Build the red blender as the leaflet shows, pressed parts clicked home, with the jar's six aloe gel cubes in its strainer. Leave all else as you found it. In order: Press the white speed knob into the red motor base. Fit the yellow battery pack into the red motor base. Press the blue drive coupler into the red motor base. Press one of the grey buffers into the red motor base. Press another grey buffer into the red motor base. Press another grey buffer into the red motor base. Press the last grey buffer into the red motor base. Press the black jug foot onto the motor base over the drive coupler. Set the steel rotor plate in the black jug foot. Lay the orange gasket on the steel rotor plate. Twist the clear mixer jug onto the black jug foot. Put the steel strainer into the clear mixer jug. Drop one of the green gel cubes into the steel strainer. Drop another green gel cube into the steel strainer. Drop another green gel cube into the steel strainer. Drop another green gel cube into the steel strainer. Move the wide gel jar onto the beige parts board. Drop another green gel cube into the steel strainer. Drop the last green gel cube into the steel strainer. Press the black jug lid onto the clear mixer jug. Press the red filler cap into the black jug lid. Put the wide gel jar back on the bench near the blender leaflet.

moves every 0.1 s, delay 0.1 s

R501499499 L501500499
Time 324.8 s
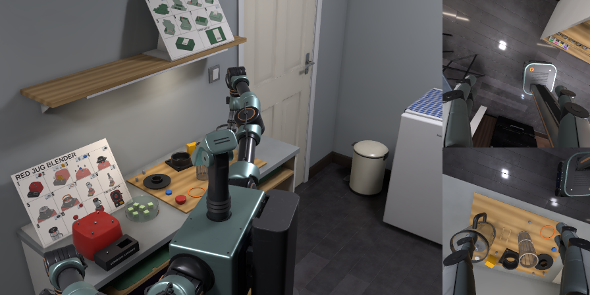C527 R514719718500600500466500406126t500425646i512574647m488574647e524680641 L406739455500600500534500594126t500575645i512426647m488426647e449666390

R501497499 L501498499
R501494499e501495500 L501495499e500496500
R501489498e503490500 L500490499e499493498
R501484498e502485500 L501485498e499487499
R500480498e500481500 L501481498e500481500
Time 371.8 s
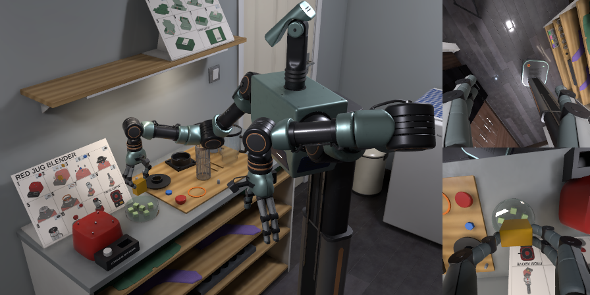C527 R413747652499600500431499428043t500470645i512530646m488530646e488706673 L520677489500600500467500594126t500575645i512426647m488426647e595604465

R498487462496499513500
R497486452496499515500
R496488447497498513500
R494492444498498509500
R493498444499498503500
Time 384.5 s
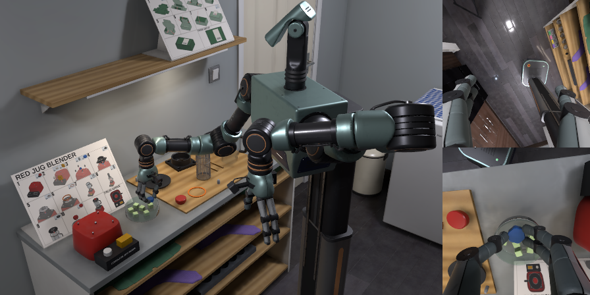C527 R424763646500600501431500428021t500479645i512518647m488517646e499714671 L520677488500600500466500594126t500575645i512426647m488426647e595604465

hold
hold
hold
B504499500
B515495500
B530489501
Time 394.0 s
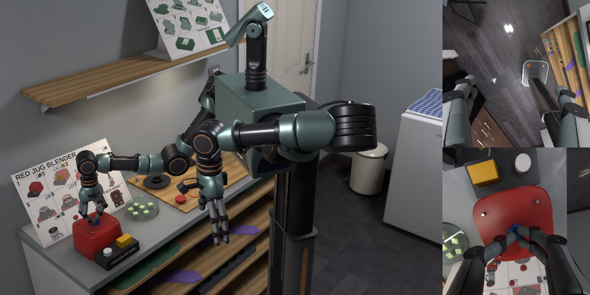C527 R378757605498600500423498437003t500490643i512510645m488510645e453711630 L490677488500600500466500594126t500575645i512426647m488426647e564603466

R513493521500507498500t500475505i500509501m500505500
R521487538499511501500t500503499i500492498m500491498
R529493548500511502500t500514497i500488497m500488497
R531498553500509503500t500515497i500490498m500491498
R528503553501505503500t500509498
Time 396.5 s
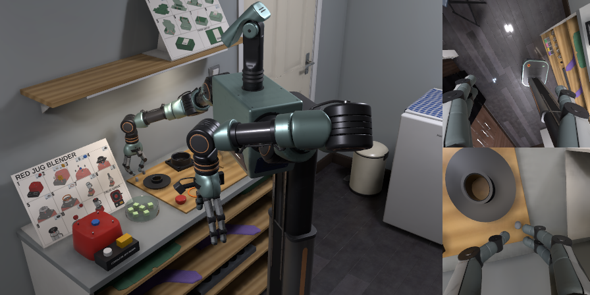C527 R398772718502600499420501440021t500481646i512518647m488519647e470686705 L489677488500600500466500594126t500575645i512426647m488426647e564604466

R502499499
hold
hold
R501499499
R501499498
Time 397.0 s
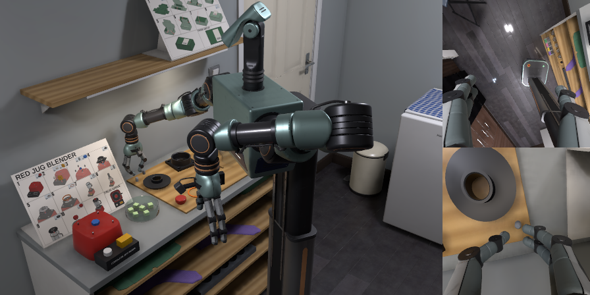C527 R398772718502600500420501440021t500481646i512518647m488519647e470686705 L489677488500600500466500594126t500575645i512426647m488426647e564604466

hold
R502498499
hold
hold
hold
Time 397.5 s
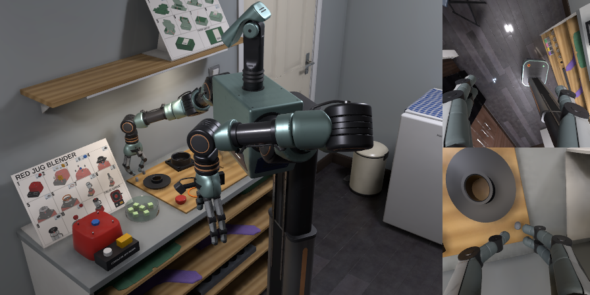C527 R398772717502600500420501440021t500481646i512518647m488519647e471686706 L489677488500600500466500594126t500575645i512426647m488426647e564604466

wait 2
R501499500
hold
R500503500
R498512501500499502500
R498519501
R499520500
R500516499501500501500
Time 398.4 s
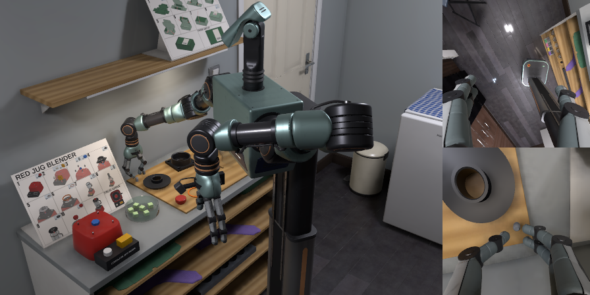C527 R397778718500600499421500439021t500481646i512518647m488519647e469692701 L489677488500600500466500594126t500575645i512426647m488426647e564604466

hold
R502501500
hold
hold
Rt500505500i500494500m500494500
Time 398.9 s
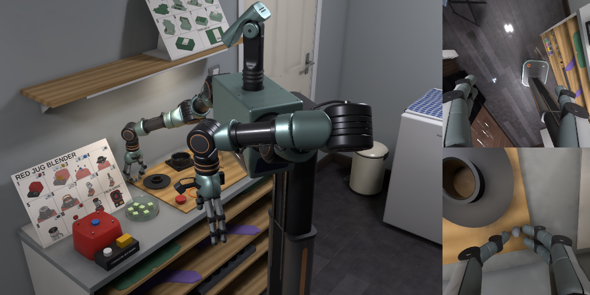C527 R397781718500600500421500439021t500481646i512518647m488519647e469693700 L489677488500600500466500594126t500575645i512426647m488426647e564604466

hold
Rt500505500i500494500m500494500
Rt500505500i500494500m500494500
Rt500505500i500494500m500494500
Rt500500499i500499500m500494500
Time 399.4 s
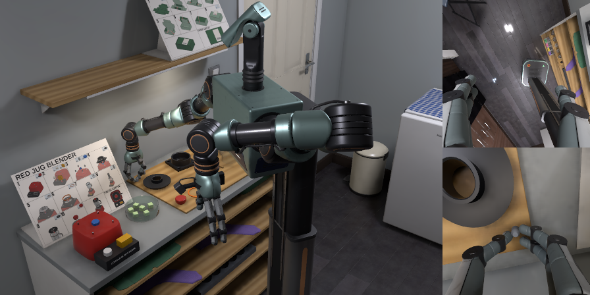C527 R397781718500600500421500439009t500486646i512512647m488512647e469693700 L489677488500600500466500594126t500575645i512426647m488426647e564604466

R501499500i500500499m500494500
Rt500505498i500495498m500498499
Rt500507498i500493498m500499498
hold
R502495498
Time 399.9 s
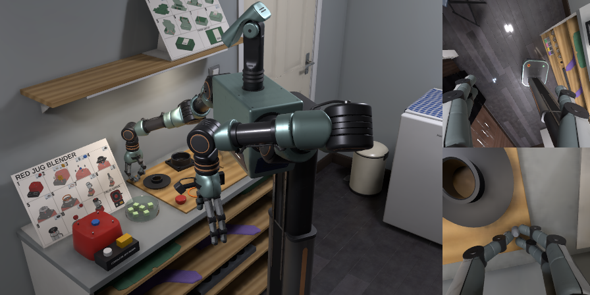C527 R397781718500600500421500439004t500488645i512512648m488505646e469693700 L489677488500600500466500594126t500575645i512426647m488426647e564604466

R505486493t500504499i500493497
R510479483501498501500
R517477470502495501500
R522478459501493501500
R523479452499492500500
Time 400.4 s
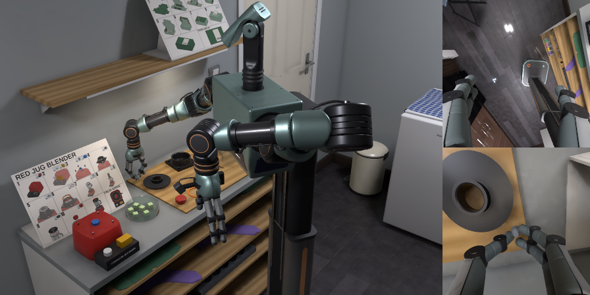C527 R402773708498600503424501435003t500488646i512511647m488506645e477681711 L489677489500600500466500594126t500575645i512426647m488426647e564604466

R520481449498492499500
R513483447497493499500
R505484447497495500500
R497484445
R491486446498500499500
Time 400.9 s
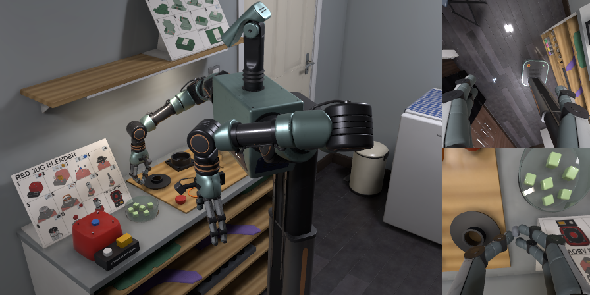C527 R409764681499600500432499427003t500488646i512511647m488506645e478681711 L489677488500600500466500594126t500575645i512426647m488426647e564604466

R485487447498501499500
R482488449499502499500
R480489449500504499500
R479490447499504499500
R480491449499503499500
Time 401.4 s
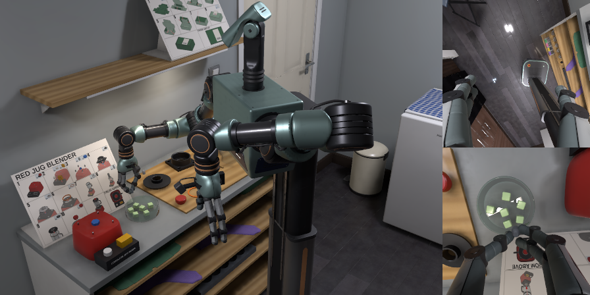C527 R401759656500600498429498429003t500488646i512511647m488506645e473705690 L489677488500600500466500594126t500575645i512426647m488426647e564604466

R481490449499503499500
R481490447499503499500
R481490447499503499500
R482491449499504500500
R483491448500504501500
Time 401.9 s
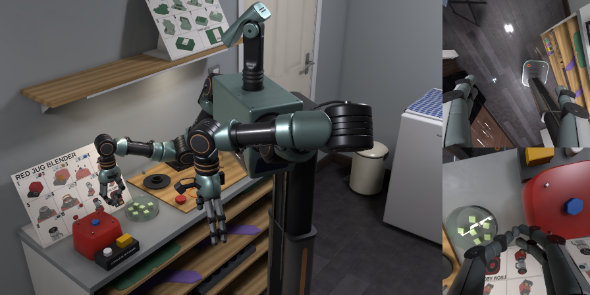C527 R390753624503600495425499434003t500488646i512511647m488506645e460716650 L489677488500600500466500594126t500575645i512426647m488426647e564604466

R483493448501504501500
R484496449501503501500
R485499451502503501500
R489501458503502502500
R492501469503501502500
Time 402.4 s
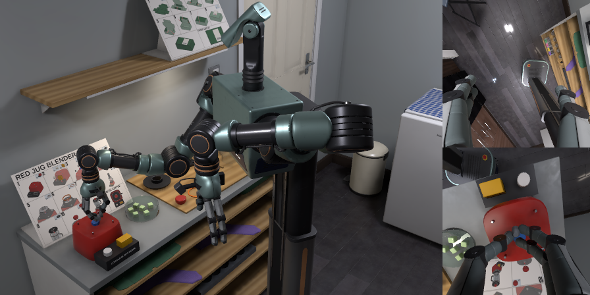C527 R382752599502600497421500439003t500488646i512511647m488506645e454712627 L489677488500600500466500594126t500575645i512426647m488426647e564604466

R496501481
R499500493
hold
hold
hold
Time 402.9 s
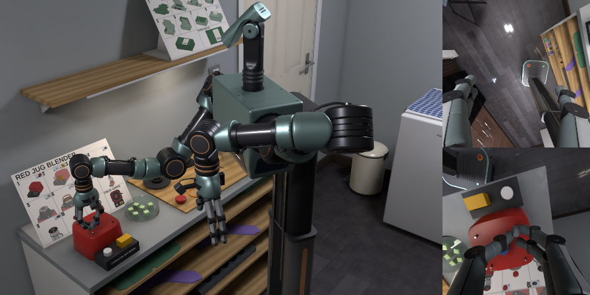C527 R379752590500600500420500440003t500488646i512511647m488506645e452708619 L489677488500600500466500594126t500575645i512426647m488426647e564604466

hold
hold
R500500502
hold
R500499502
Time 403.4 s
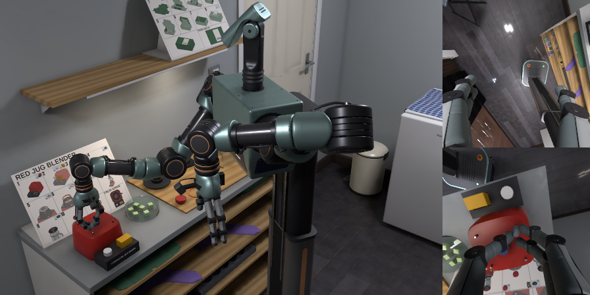C527 R379753590500600500420500439003t500488646i512511647m488506645e452708619 L489677488500600500466500594126t500575645i512426647m488426647e564604466

hold
hold
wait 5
R501505502
R500511502501500500500
R500514502
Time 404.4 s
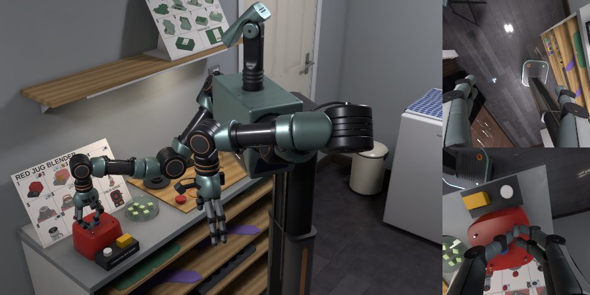C527 R379754590500600500420500439003t500488646i512511647m488506645e452708619 L489677488500600500466500594126t500575645i512426647m488426647e564604466

R500512501
R501508501
hold
hold
hold
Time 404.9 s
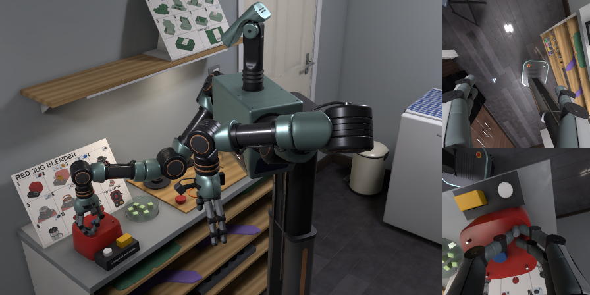C527 R379759590500600501420501440004t500488646i512511647m488506645e452708619 L489677488500600500466500594126t500575645i512426647m488426647e564604466

Rt500502499i500497499
Rt500499500i500499500
Rt500498500i500501500m500502500
Rt500497500i500503500m500503500
Rt500497500i500504500m500505500
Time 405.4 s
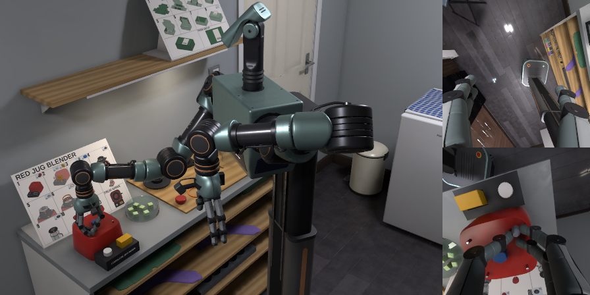C527 R379759590500600501420501439006t500486646i512512648m488506645e452708619 L489677488500600500466500594126t500575645i512426647m488426647e564604466

hold
Rt500499500m500505501
Ri500500499m500504501
R501497501501500498500m500504501
R500494501504500495500
